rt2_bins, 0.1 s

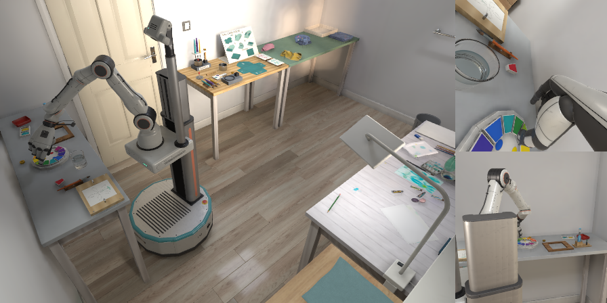R 565 -317 83, 30 -29 -91, 71 71 1, 49, tips 21 18 176, 21 114 178, 9 62 104, -14 56 91, -30 54 81. Base. Camera 835 1329 1196, -58 -51 -64, -66 75 0

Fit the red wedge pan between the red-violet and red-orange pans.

0 129 137 130 142 138 117 164 128 128 128 128 128 128 128 128 128 128 128 128 128 128 129 128 128 128
